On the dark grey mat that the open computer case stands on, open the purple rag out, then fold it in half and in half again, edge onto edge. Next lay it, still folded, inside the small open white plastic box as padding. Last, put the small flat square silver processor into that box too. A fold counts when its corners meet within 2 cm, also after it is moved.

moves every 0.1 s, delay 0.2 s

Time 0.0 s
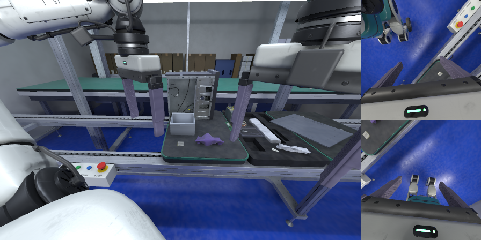C529 R543543290500600500569500427128e571488222 L476546324500600500431500572128e407496301

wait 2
L500500502500498499500
L500500505500495498500
L499500508500492497500e496506503
L499500511500488496500e494510505
L499501515499485495500e494511505
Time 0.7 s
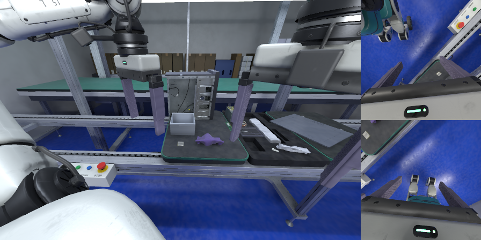C529 R543543290500600500569500427128e571488222 L476546326502600500427502569128e406496301

L499502518499482494500e493513506
L498503520498479493500e492516507
L497504523497476493500e492519508
L497506525496474493500e492521509
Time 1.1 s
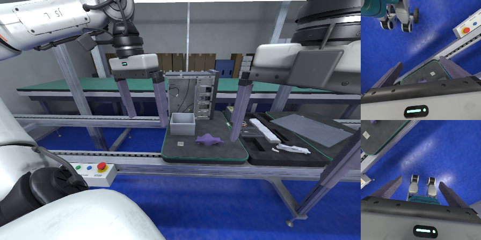C529 R543543290500600500569500427128e571488222 L476547332511599500413509548128e403501303

L497508528495471492500e493522510
L498511530494469492500e493525511
L498514531493468493500e496527514
L499517532491466493500e498529515
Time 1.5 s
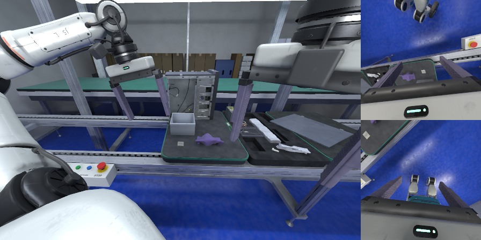C529 R543542290500600500569500427128e571488222 L474549344523597499403523507128e400511307

L501520532489465493500e499531515
L503524532488465494500e503531517
L506527531487464495500e506529517
L509530530485464496500e509530518
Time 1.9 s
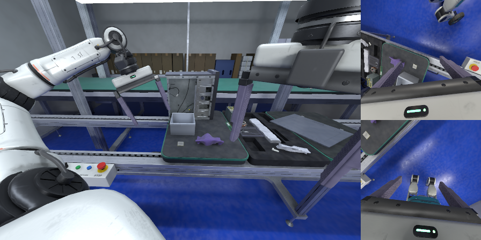C529 R543542290500600500569500427128e571488222 L474558358534594499416530454128e399524314

L512532529485464498500e513528519
L516534528485464499500e517525520
L520535525484465500500e520525519
Re500499500 L523535523485466502500e523523520
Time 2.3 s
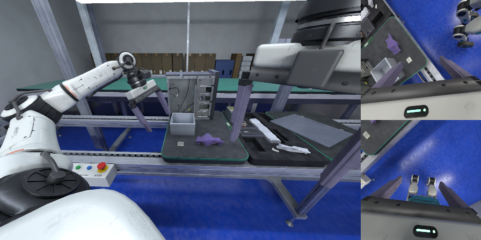C529 R543542290500600500569500427128e571488222 L479572372539592498456516412128e403537322

L526534521486466503500e526520519
L529531519488467504500e528517518
L529531517489468505500e530514517
L531527515491469506500e530508515
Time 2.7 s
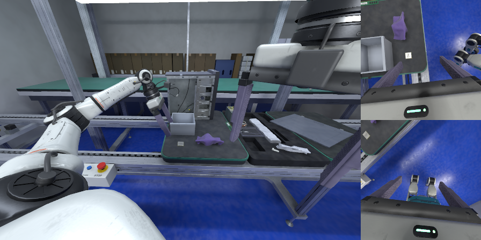C529 R543543290500600500569500427128e571488222 L491589382536593496513491401128e417550333

L531524514493470506500e531505514
L531520513495471506500e533504513
L530517512497473507500e534503511
L529513512499474506500e532500509
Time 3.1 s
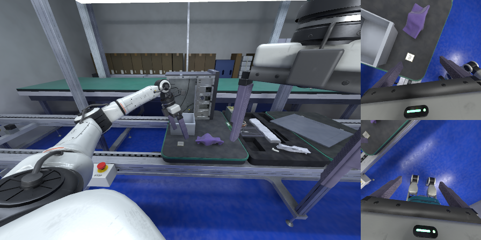C529 R543542290500600500569500427128e571488222 L505600389528596500556483419128e431553340

L528508511501475505500e530497507
L526504511503476505500e530494506
L525502512504478504500e528493504
L522499512506479503500e526494503
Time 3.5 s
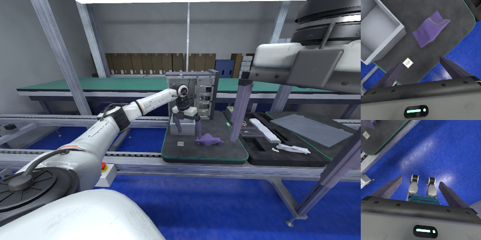C529 R543543290500600500569500427128e571488222 L516604393519598507581489443128e443552343

L520496511506481503500e524493501
L518494510506483502500e521491500
L516493510507485501500e519492500
L513492509507487500500e516493500
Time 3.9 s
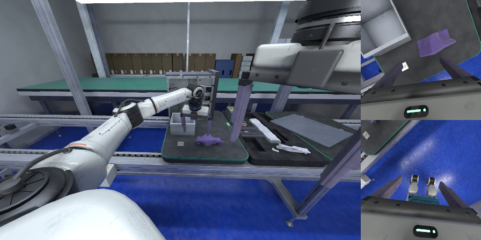C529 R543542290500600500569500427128e571488222 L525603398509598520595497470128e455549344

L511493507506489500500e513495499
L509493506505492500500e510494499
L507494505504494500500
L505495504503495500500
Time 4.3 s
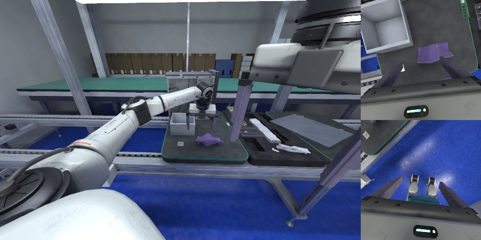C529 R543543290500600500569500427128e571488222 L531600402503595531599500490128e464545344

L502498502502497500500
hold
hold
L499506502498501499482
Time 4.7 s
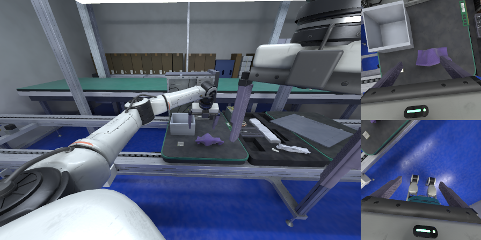C529 R543543290500600500569500427128e571488222 L532599404502594534600500495128e466544344

L498513505496501499460
L496520508494501499460
L496525510492501498460
L495530512491501497460
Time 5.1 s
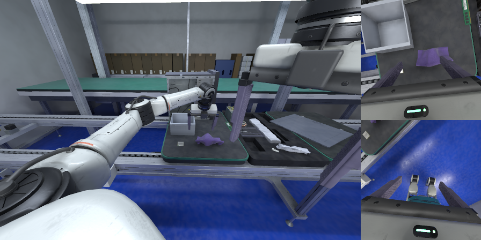C529 R543543290500600500569500427128e571488222 L531604405503596529600499494127e468546344

L495532512491501498460
L496531508495501499460
L499527503499500499460
L499521502
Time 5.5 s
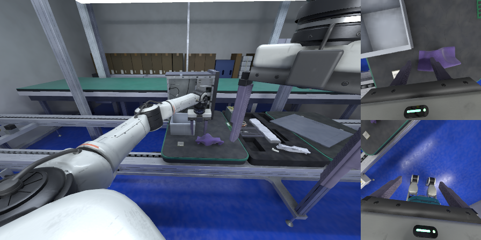C529 R543543290500600500569500427128e571488222 L529616410506598517600495493055e474549342

L500516501500500500500
L500513500
L500510500
L500505500
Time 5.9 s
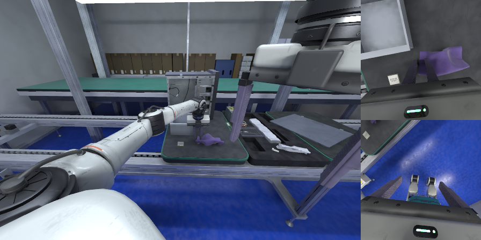C529 R543543290500600500569500427128e571488222 L529625410507598516600494493026e476554341

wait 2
L500502500
L500504500
L500506500
L500501500
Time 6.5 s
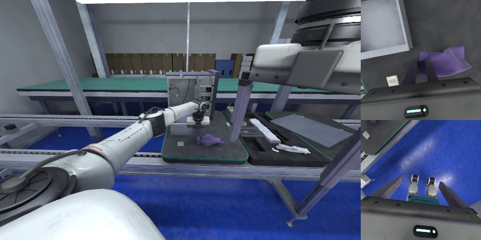C529 R543543290500600500569500427128e571488222 L529626410507598517600495493026e477555341

hold
hold
hold
hold
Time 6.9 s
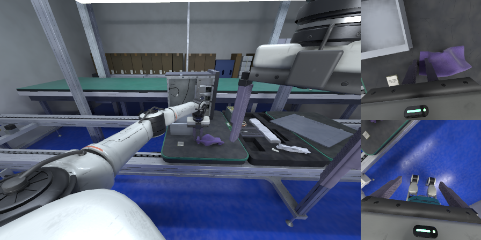C529 R543543290500600500569500427128e571488222 L529626410506598517600495493026e477555341

hold
L500501500500500500494
L502503501
L503505501500499500487
L504505501
L507505500500500499484
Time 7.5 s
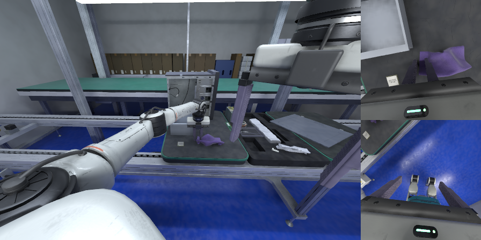C529 R543543290500600500569500427128e571488222 L529627411505598517600496494024e478555341

L507505500
L505505500500500499495
L506505500
L505505500
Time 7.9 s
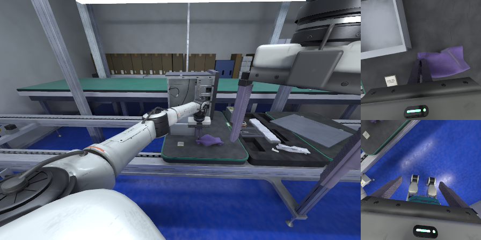C529 R543543290500600500569500427128e571488222 L531627411506598517600495494002e480555341

L505505500
hold
hold
hold
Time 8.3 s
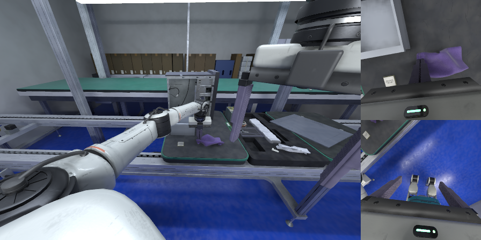C529 R543543290500600500569500427128e571488222 L532627411506598517600495494002e482554340

L505499500501501500500
L508491499502501501500
L510480500503500502500
L512470499504500502500
L514465499504500504500
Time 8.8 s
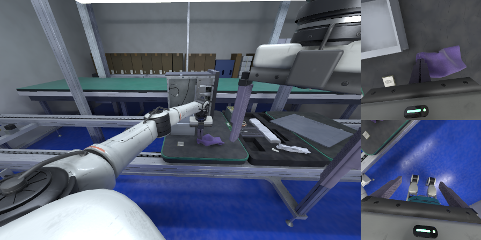C529 R543543290500600500569500427128e571488222 L533625410506598518600495493002e482554340

L513465499505502506500
L511472499506506509500
L507482500506509512500
L505486500506510513500
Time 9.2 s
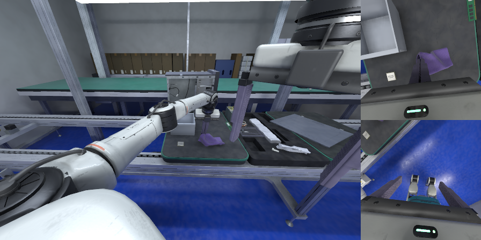C529 R543543290500600500569500427128e571488222 L539609410499597526599503490002e490545337

L505485500507510513500
L505485500508510513500
L505485500508510513500
L505485500507510513500
